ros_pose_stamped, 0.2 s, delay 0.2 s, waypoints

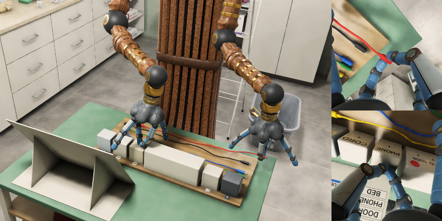R 661 -12 956, 16 -14 -98, 63 77 0, 0, tips 0 -7 179, 120 0 175, 0 7 179, -120 0 175. L 520 455 909, 1 6 -100, -99 16 -1, 6, tips 0 12 177, 129 0 170, 0 -13 178, -129 0 171. Camera 1743 361 1854, -81 -21 -55, -28 96 5
right_pose: {position: {x: 0.6608, y: -0.0124, z: 0.9561}, orientation: {x: 0.335, y: 0.936, z: -0.038, w: 0.098}}
right_gripper: {position: 0.0000}
right_thumb: {thumb_x: 0.0000, thumb_y: -0.0072, thumb_z: 0.1793}
right_index: {index_x: 0.1199, index_y: 0.0000, index_z: 0.1754}
right_middle: {middle_x: 0.0001, middle_y: 0.0072, middle_z: 0.1790}
right_ring: {ring_x: -0.1199, ring_y: 0.0000, ring_z: 0.1755}
left_pose: {position: {x: 0.5196, y: 0.4555, z: 0.9085}, orientation: {x: -0.649, y: 0.760, z: 0.017, w: 0.024}}
left_gripper: {position: 0.0057}
left_thumb: {thumb_x: 0.0000, thumb_y: 0.0124, thumb_z: 0.1770}
left_index: {index_x: 0.1286, index_y: 0.0000, index_z: 0.1703}
left_middle: {middle_x: 0.0000, middle_y: -0.0129, middle_z: 0.1778}
left_ring: {ring_x: -0.1287, ring_y: 0.0000, ring_z: 0.1710}

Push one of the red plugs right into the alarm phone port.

right_pose: {position: {x: 0.6596, y: -0.0118, z: 0.9436}, orientation: {x: 0.331, y: 0.938, z: -0.034, w: 0.099}}
right_thumb: {thumb_x: 0.0000, thumb_y: 0.0010, thumb_z: 0.1754}
right_index: {index_x: 0.1198, index_y: 0.0000, index_z: 0.1755}
right_middle: {middle_x: 0.0002, middle_y: -0.0030, middle_z: 0.1732}
right_ring: {ring_x: -0.1198, ring_y: 0.0000, ring_z: 0.1755}
left_pose: {position: {x: 0.5202, y: 0.4559, z: 0.9164}, orientation: {x: -0.649, y: 0.760, z: 0.019, w: 0.024}}
left_gripper: {position: 0.0000}
left_thumb: {thumb_x: 0.0000, thumb_y: -0.0121, thumb_z: 0.1588}
left_index: {index_x: 0.1185, index_y: 0.0000, index_z: 0.1757}
left_middle: {middle_x: 0.0000, middle_y: 0.0239, middle_z: 0.1482}
left_ring: {ring_x: -0.1243, ring_y: 0.0000, ring_z: 0.1739}
